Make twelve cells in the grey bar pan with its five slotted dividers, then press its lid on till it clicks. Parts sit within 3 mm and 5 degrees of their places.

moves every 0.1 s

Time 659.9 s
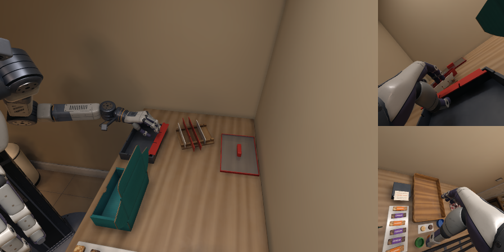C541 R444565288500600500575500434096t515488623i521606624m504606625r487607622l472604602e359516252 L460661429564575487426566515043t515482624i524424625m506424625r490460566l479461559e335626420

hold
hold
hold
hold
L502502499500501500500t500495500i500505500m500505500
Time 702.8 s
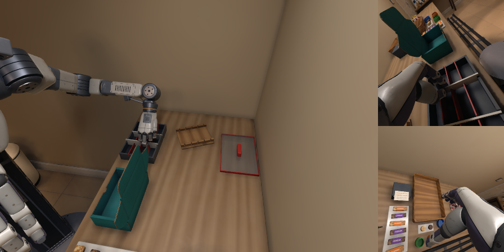C541 R444565288500600500575500434096t515488623i521606624m504606625r487607622l472604602e359516252 L453665419492599494505506600000t515461624i524449625m507446625r490458556l478458551e382614455

L500507500
L499507500500500498500
L499506500499500497500
L499504500499500497500
hold
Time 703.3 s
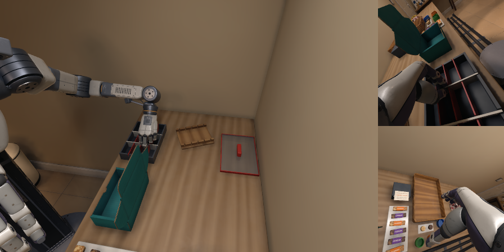C541 R444565288500600500575500434096t515488623i521606624m504606625r487607622l472604602e359516252 L453668419494600493505507600000t515461624i524449625m507446625r490458556l478458551e381616454

hold
hold
Lt501494498i499503499m499503499
Lt499500500i500501500m500501500
Lt500502500i500498500m500498500
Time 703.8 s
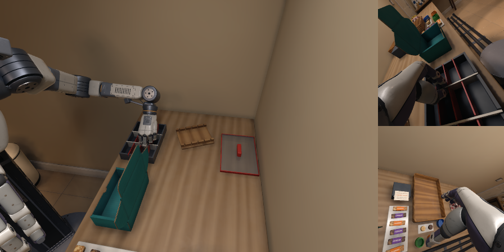C541 R444565288500600500575500434096t515488623i521606624m504606625r487607622l472604602e359516252 L453668419494600493505507600000t515462624i525448625m506446625r490458556l478458551e381616454

Lt500504500i500496500m500496500
Lt500510500i500486500m500489500r500501502l500501501
Lt500521500i500480500m500480500r500503503l500502505
Lt500516500i499486500m500479500r500502506l500501504
Li499489500m499479499r500501504l501502504
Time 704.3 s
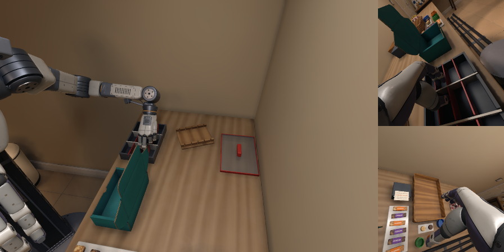C541 R444565288500600500575500434096t515488623i521606624m504606625r487607622l472604602e359516252 L452669419494600493505507600035t515480624i524430625m507428624r490460560l478460554e381616454

Lt500502500m499485499r500500503l501501504
Lr500500502l501501504
L501499500m499495501r500500502
Lm498498501r500500502
Lm498500502r500500502
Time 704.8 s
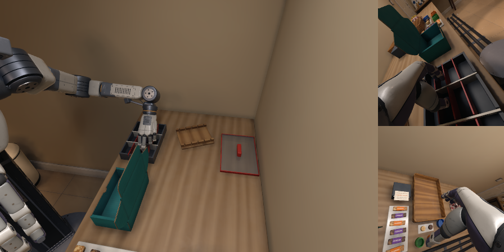C541 R444565288500600500575500434096t515488623i521606624m504606625r487607622l472604602e359516252 L452669419494600493505507600046t515482624i524425625m506417624r490460564l479461559e381616454

Lm499502501r500500502
L501496499m499503501
L502490500m499504501
L506481500500498500500m499504501
L513473499500495500500m499504500
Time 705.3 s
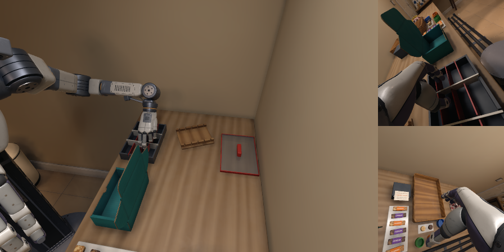C541 R444565288500600500575500434096t515488623i521606624m504606625r487607622l472604602e359516252 L453664419494600493504507600044t515482624i524425625m506422626r490460566l479461559e381615455

L527475498501489500500m500504500
L547485497501481499500
L560496497501476500500m500501500e533503495
L565501497501474499500m501500499e536502493
L566501497501473499500
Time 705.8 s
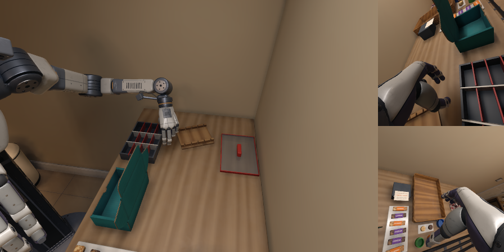C541 R444565288500600500575500434096t515488623i521606624m504606625r487607622l472604602e359516252 L479659417497600493469505595042t515482624i524425625m506425625r490460566l479461559e394615454

L566501497501473499500
L565500497501473499500
L567500496501472498500
L566501496502473498500
L567501496502473498500
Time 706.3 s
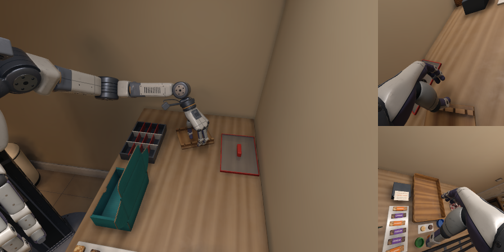C541 R444565288500600500575500434096t515488623i521606624m504606625r487607622l472604602e359516252 L513659416501600494429504571042t515482624i524425625m507424625r490460566l479461559e414614447

L566501497502473499500
L566501497501473499500
L566501496501473498500
L564501496502474498500
L558501496502476498500
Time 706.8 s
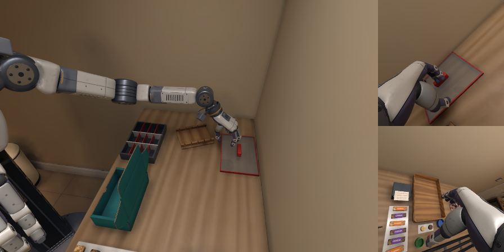C541 R444565288500600500575500434096t515488623i521606624m504606625r487607622l472604602e359516252 L545659415503600497405504532042t515482624i524425625m507424625r490460566l479461559e437610433

L550502497502480499500
L536505497501485499500
L521509498501491499500
L509511498501496499500
L502507500
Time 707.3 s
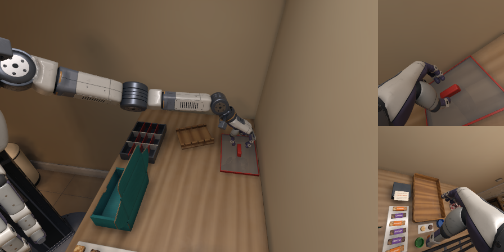C541 R444565288500600500575500434096t515488623i521606624m504606625r487607622l472604602e359516252 L558662414505600499401505514042t515482624i524425625m507424625r490460566l479461559e451604416

hold
L500501500
hold
hold
L500505500t500495500i500505500m500504500
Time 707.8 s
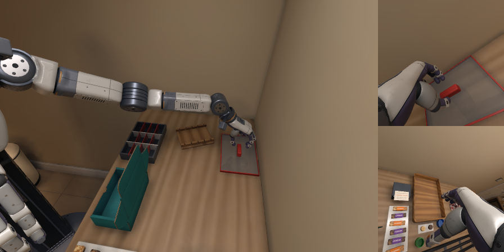C541 R444565288500600500575500434096t515488623i521606624m504606625r487607622l472604602e359516252 L558663414505600499401505514042t515482625i524425625m507425625r490460566l479461559e451605416

L500510500
L500515500t500495500i500505500m500504500
L500517500t500495500i500505500m500504500
L500517500t500496500i500505500m500504500
L500514500t500495500i500505500m500504500
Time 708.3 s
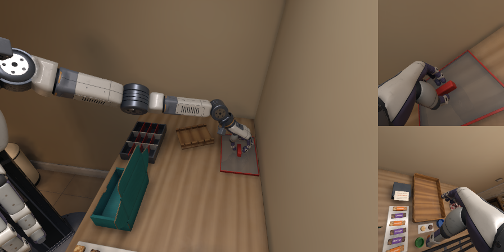C541 R444565288500600500575500434096t515488623i521606624m504606625r487607622l472604602e359516252 L558670414505600499401505514026t515474625i524434626m507431625r490460566l479461559e453604412

L501509500t500495500i500506500m500504500
L500505500t500495500i500505500m500504500
Lt500495500i500506500m500504500
Lt500495500i500506500m500504500
Lt500499499i500501499m500504500
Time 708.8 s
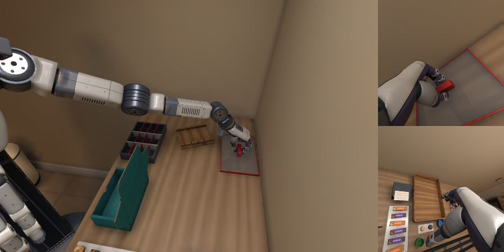C541 R444565288500600500575500434096t515488623i521606624m504606625r487607622l472604602e359516252 L558672414505600499401505514016t515469625i524439626m507438625r490460566l479461559e454604410

L500499500t500500499m500505500
L500494500m500505500
L500486501t500494499i499504500m500500499
L500474501t501487497i499507499m499502498r500499498l500499498
L498466501t501482495i499509498m499504497r500500497l501500497
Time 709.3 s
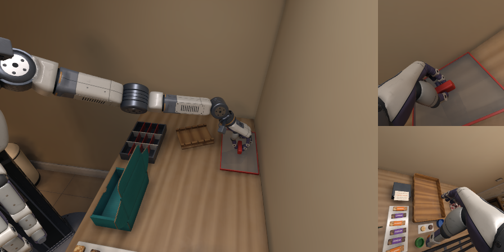C541 R444565288500600500575500434096t515488623i521606624m504606625r487607622l472604602e359516252 L558665414505600499401505514014t514468624i524440626m506439625r490460565l479461558e452605414

L486465502m499506497r500500497l501500497e480504538
L471471504t503485496r500500497l501500497e469507549
L457483504i498509497r500500497e459515547
L450492505499501500500r500500497l500500498e454525533
L444499508m500506498r500500497l500500498e449529528
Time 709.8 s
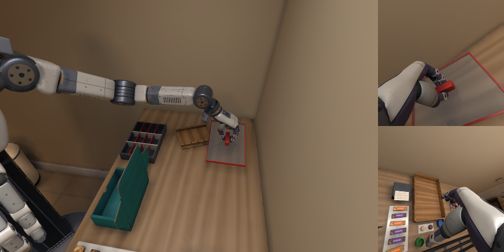C541 R444565288500600500575500434096t515488623i521606624m504606625r487607622l472604602e359516252 L541655416506600499401506515013t515468625i524440626m506439625r491460560l479461554e436611433

L440501510e445524527
L436500510r500499498l500499498
L435500510
L434500510500501501500
L435500510r499499499l500499499
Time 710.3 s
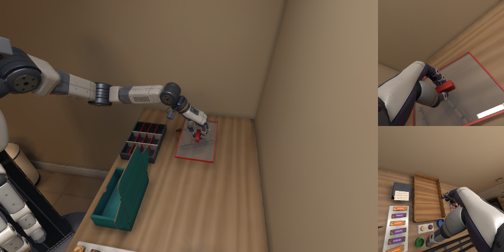C541 R444565288500600500575500434096t515488623i521606624m504606625r487607622l472604602e359516252 L508655420506600499401506515013t515468625i524440626m506439625r491459558l479460552e406621445

L435500510
L434501510
L435501510r500499499l500499499
L434501510500501501500
L436500510
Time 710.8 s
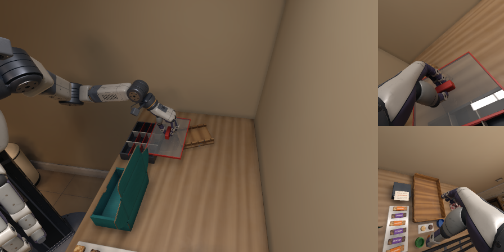C541 R444565288500600500575500434096t515488623i521606624m504606625r487607622l472604602e359516252 L476655425505600500401505516013t515468625i524440626m506439625r490458556l478458551e374622448

L438500509
L442501508
L450502507
L464504505
L478508503
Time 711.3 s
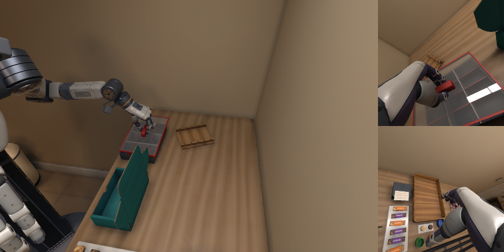C541 R444565288500600500575500434096t515488623i521606624m504606625r487607622l472604602e359516252 L451656428505600500401505516013t515468625i524440626m506439625r490458556l478458551e345615443

L491510501
hold
L500502500i498510497m500505498r500499499
hold
hold
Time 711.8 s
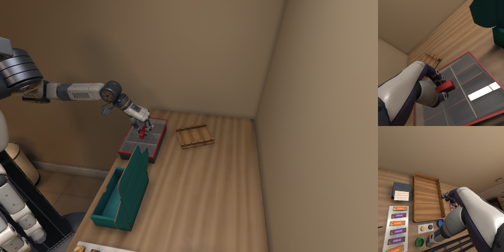C541 R444565288500600500575500434096t515488623i521606624m504606625r487607622l472604602e359516252 L450658428505600499401505516013t515468625i523440626m506439625r490457556l478458550e342615442

L500499501498500500500
L500499501496499500500
L500499500495499501500
L500499500495498501500
L500500500496498501500
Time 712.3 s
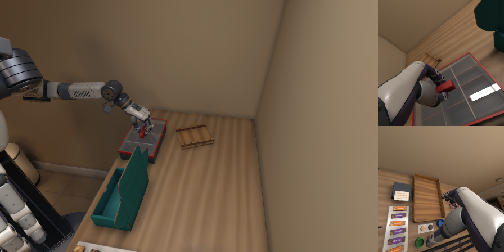C541 R444565288500600500575500434096t515488623i521606624m504606625r487607622l472604602e359516252 L450658428504600493401505514013t515468625i523440626m506439625r490457555l478458550e343614442

L500500500497499500500
hold
L500500500499500500500
hold
hold
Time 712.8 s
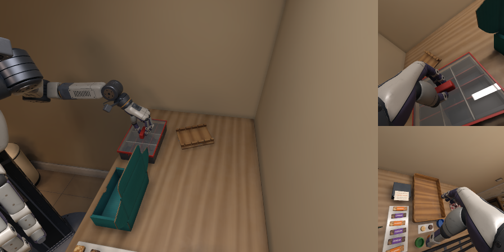C541 R444565288500600500575500434096t515488623i521606624m504606625r487607622l472604602e359516252 L450659428504599490401505513013t515468625i523440626m506439625r490457555l478458550e343614442

hold
L500501500499500500500
L500503500497499500500
L500505500
L500506500t503486496i499511496
L500506500
